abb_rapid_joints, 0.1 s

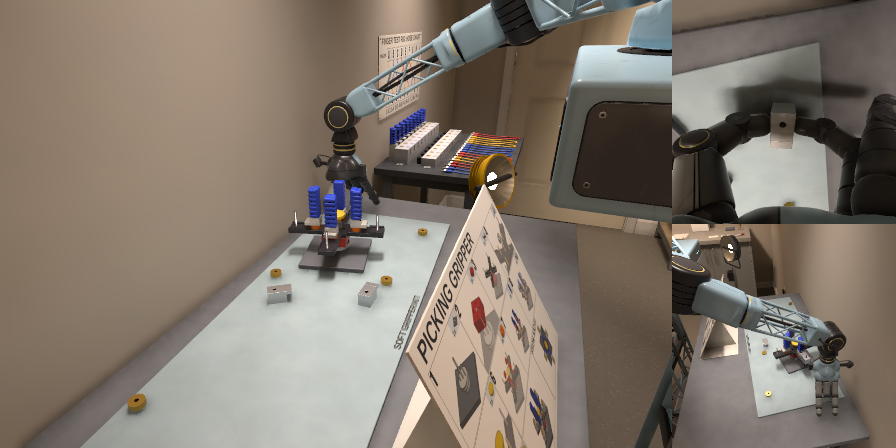R joints 69 93 60 77 -86 60 106, 678 -442 26, 1 0 -100, -15 -99 0, 22, tips 0 -25 157, 30 112 168, 0 20 159, -30 115 165. Torso joints 698. Camera 173 515 505, 44 -79 -43, -88 -47 -4
MoveAbsJ [69.1,92.9,60.0,76.9,-85.9,59.7,106.1], vmax, fine, tool0;
g_MoveTo 21.7;
Set_thumb [0.0,-25.3,157.3];
Set_index [30.3,111.8,167.6];
Set_middle [0.0,19.6,159.0];
Set_ring [-30.3,114.9,165.3];
Set_torso [698.0];

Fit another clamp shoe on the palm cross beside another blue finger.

MoveAbsJ [70.1,90.7,61.5,79.1,-85.0,61.6,106.5], vmax, fine, tool0;
g_MoveTo 6.9;
Set_thumb [0.0,-21.1,156.1];
Set_index [30.3,109.2,169.3];
Set_middle [0.0,13.8,156.3];
Set_ring [-30.3,109.3,169.4];
